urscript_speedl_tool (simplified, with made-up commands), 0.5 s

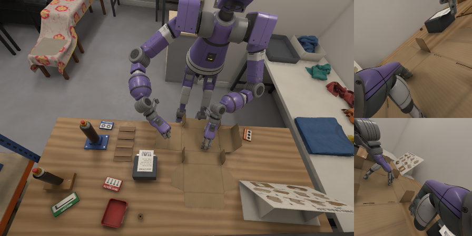R 47 837 407, 29 94 -18, 68 -33 -65, 0, tips 21 44 80, 17 48 125, 6 43 75, -10 40 66. L 285 922 436, -1 100 -3, 22 3 97, 96, tips 15 13 122, 21 -105 125, 4 -107 125, -12 -107 122. Base. Camera 937, 10 84 53, 99 -12 0

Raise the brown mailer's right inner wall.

right: speedl(in_tool([-0.040, -0.190, 0.051, -0.39, -0.03, -0.22]), a=5)
right: rq_move(255)
right: set_thumb([0.000, 0.000, 0.000])
right: set_index([0.000, 0.000, 0.000])
right: set_middle([0.000, 0.000, 0.000])
right: set_ring([0.000, 0.000, 0.000])
left: speedl(in_tool([0.000, 0.000, 0.000, 0.00, 0.00, 0.00]), a=5)
left: rq_move(20)
left: set_thumb([0.000, 0.000, 0.000])
left: set_index([0.000, 0.000, 0.000])
left: set_middle([0.000, 0.000, 0.000])
left: set_ring([0.000, 0.000, 0.000])
set_base([0.000, 0.000, 0.000])
